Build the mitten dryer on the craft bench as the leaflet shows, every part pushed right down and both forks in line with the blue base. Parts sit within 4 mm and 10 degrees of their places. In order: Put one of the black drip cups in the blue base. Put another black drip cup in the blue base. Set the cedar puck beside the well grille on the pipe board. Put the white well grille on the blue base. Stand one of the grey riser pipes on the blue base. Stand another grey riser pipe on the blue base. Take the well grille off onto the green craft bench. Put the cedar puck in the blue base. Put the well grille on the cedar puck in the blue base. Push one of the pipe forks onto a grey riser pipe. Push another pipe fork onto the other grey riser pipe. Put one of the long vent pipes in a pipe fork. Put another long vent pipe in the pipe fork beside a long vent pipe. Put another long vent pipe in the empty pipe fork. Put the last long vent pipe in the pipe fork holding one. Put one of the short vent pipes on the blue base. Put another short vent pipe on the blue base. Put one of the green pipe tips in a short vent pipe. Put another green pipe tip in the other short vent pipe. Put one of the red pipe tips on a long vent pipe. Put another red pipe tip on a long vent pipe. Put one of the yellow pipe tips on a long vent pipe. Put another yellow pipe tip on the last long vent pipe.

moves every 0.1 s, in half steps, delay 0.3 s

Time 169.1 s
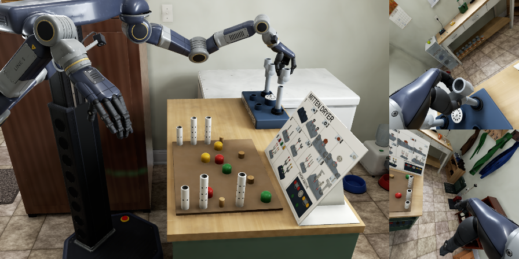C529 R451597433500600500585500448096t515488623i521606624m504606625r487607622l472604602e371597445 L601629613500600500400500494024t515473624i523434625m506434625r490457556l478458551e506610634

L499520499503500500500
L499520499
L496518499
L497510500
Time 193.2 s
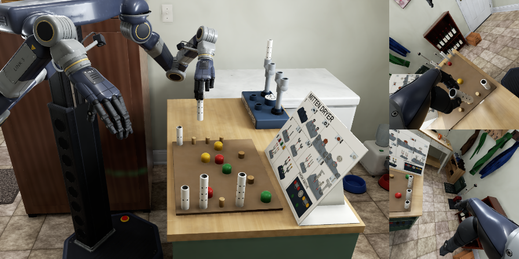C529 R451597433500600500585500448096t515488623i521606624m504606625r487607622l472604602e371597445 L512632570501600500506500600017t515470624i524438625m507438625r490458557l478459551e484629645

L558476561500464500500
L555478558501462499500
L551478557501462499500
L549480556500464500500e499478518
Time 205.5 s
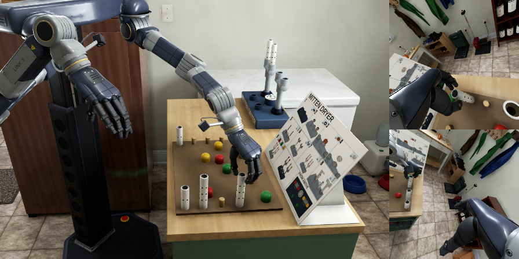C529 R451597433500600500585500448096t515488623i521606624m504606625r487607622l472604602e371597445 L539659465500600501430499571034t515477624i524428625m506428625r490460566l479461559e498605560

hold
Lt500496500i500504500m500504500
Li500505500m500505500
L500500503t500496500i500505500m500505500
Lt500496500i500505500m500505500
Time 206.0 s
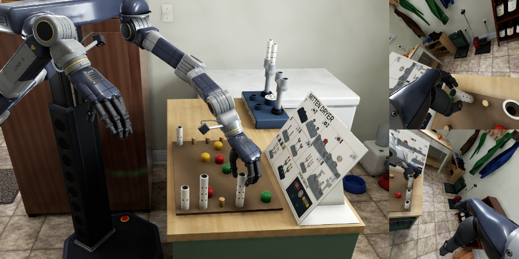C529 R451597433500600500585500448096t515488623i521606624m504606625r487607622l472604602e371597445 L539660465500600500430499571034t515478624i524428625m506428625r490460567l478461560e498605560

Li500505500m500505500
Lt500497500i500505500m500505500
Lt500496500i500505500m500505500
Lt500501500i500501500m500505500
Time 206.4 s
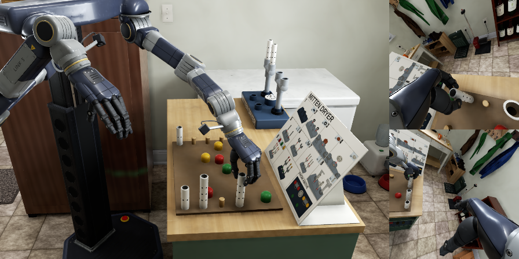C529 R451597433500600500585500448096t515488623i521606624m504606625r487607622l472604602e371597445 L539660465500600500430499571022t515472624i524435625m506435625r490460567l478461560e498605560

Lt500499500i500501500m500501500r500500499
L499496504t500492498i499503499m500502499r500500498l500500499
L499482504t501486497i499506498m500503498r500500497l501500497
L499470504t501489497r500500497
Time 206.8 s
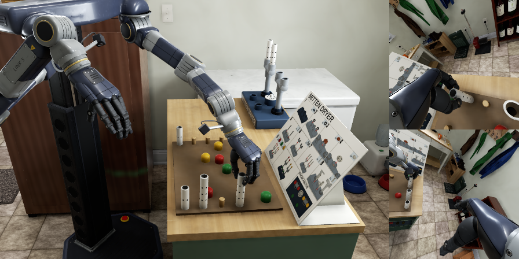C529 R451597433500600500585500448096t515488623i521606624m504606625r487607622l472604602e371597445 L539660465500600500430500571020t515474625i524438626m506439626r490460567l478461560e498605560

L499478504t501489497i499507498m500505498r500500497l501499497
L499492504r500500497l501500497
Lm499506498r500500497l500500498
Lt501489497r500500497l500500498
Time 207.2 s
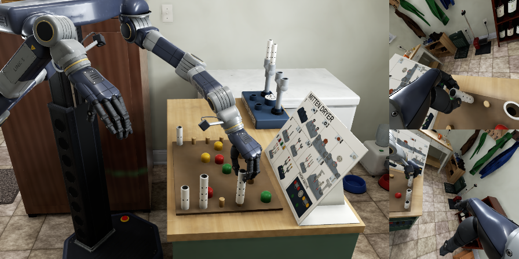C529 R451597433500600500585500448096t515488623i521606624m504606625r487607622l472604602e371597445 L539656465500600500430500571018t515471624i524438625m507438625r490460563l479460557e499604560

Lt501488497r500500497l500500498
Ll500499498
L497494506t501487497i499507498r500499498l500499498
L499474504l500499498
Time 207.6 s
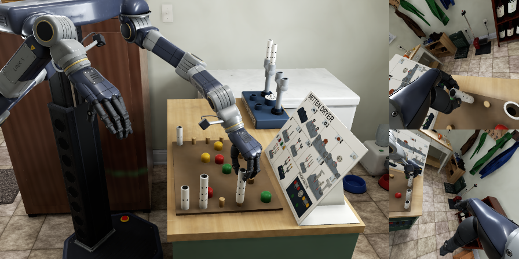C529 R451597433500600500585500448096t515488623i521606624m504606625r487607622l472604602e371597445 L539656465500600500430500571017t515471624i524438625m506439625r490460559l479460554e499604560

L500448506r500499499
L502424516m500506497r499499499l500499499e520470511
L508412530500498500500e527466523
L520416555500496500500t502486496i498508498m500507497r500499499
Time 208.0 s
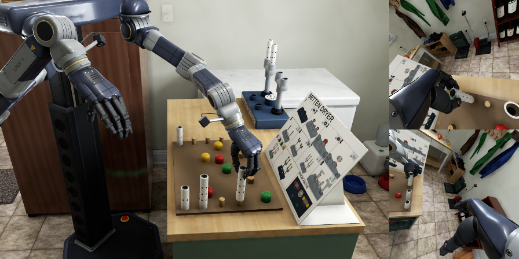C529 R451597433500600500585500448096t515488623i521606624m504606625r487607622l472604602e371597445 L539652465500600500430500571017t515471624i524438625m506439625r490459557l478459552e499604561

L526430577500494500500t502485496r500498499
L533446593500492500500
L535460600499492501500i499508497
L536468604500490503500e527506576
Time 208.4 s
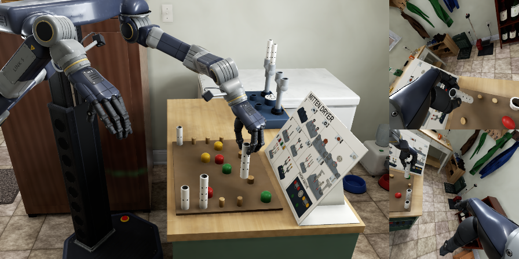C529 R451597433500600500585500448096t515488623i521606624m504606625r487607622l472604602e370597445 L543635474500600500428500570017t515471624i524438626m506439625r490458556l478458551e506598567

L536472604501488501500e523500574
L536474604501488501500
L536474604501488501500
L536474604500486500500
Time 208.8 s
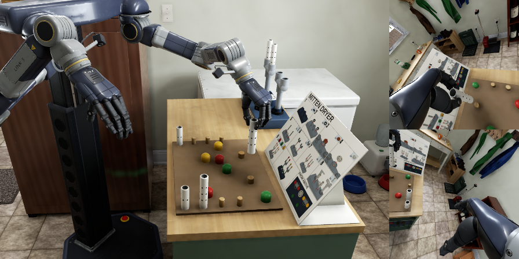C529 R451597433500600500585500448096t515488623i521606624m504606625r487607622l472604602e370597445 L552625497500600500423501564017t515471624i524439625m506439625r490457556l478458551e514600588

L538472602500486500500e504500565
L538472602501486501500e503494564
L536472604501484501500e500494561
L536472604500484500500e497496558
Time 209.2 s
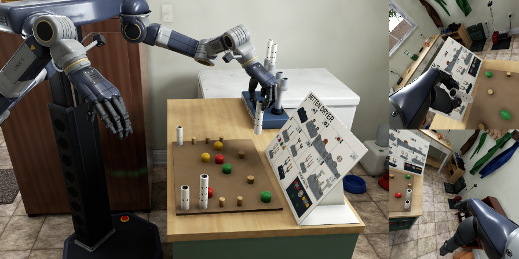C529 R451597433500600500585500448096t515488623i521606624m504606625r487607622l472604602e370597445 L560620520500600499417501555017t515471624i524439625m506439625r490457556l478458551e516601603

L536472601500484500500e496494554
L536474601501484501500e494492550
L538472602500484500500e493490548
L538472602500486500500e491488547
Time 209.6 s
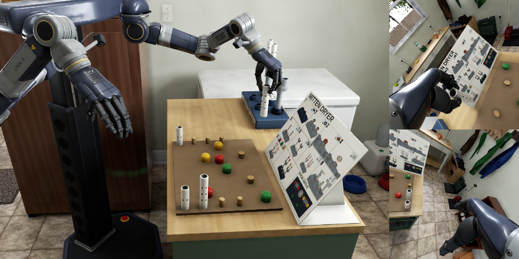C529 R451597433500600500585500448096t515488623i521606624m504606625r487607622l472604602e370597445 L569614542500600500411500545017t515471624i524439625m506439625r490457556l478458551e515600617

L536472601500486500500e491486544
L536474601501484499500
L535474603501484499500
L535472603500486500500
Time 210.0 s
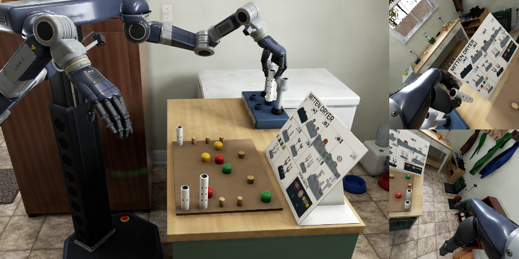C529 R451597433500600500585500448096t515488623i521606624m504606625r487607622l472604602e370597445 L576609561500600499407500536017t515471624i524439625m506439625r490457556l478458551e514599625

L536472601500486500500
L535472600501486501500e494472527
L535472600500488500500e492470528
L535472603501488499500e493470524
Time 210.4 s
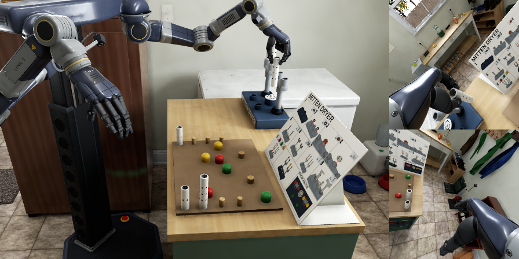C529 R451597433500600500585500448096t515488623i521606624m504606625r487607622l472604602e370597445 L585603584500600499403500525017t515471624i524439625m506439625r490457556l478458551e512596634

L536474601501490499500e496466518
L535478600500490500500
L533488595500490500500
L526506574
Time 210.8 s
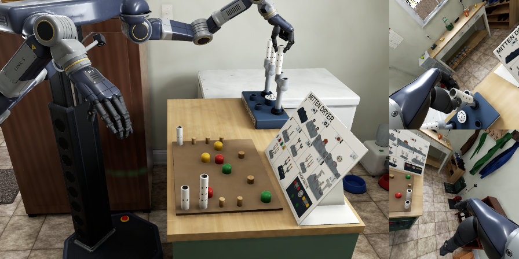C529 R451597433500600500585500448096t515488623i521606624m504606625r487607622l472604602e371597445 L594597608500600500401500515017t515471624i524439625m506439625r490457556l478458551e510588641

L515522551501496499500
L508526527
L502522510
L497516503
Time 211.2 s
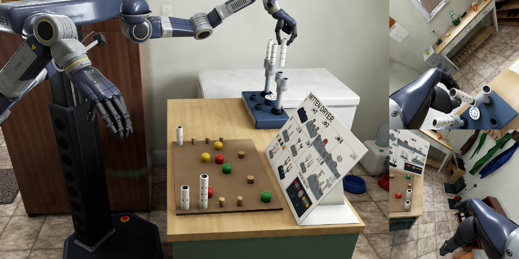C529 R451597433500600500585500448096t515488623i521606624m504606625r487607622l472604602e371597445 L600597624499600500401499511017t515471624i524439625m506439625r490457556l478458551e509584642

L496508502
L497502500
L497500500
hold
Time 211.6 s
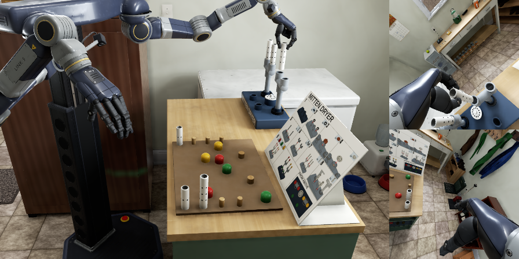C529 R451597433500600500585500448096t515488623i521606624m504606625r487607622l472604602e371597445 L601602626499600500400499510017t515471624i524439625m506439625r490457556l478458551e508588643

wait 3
L497498500499500499500
L496496496
hold
hold
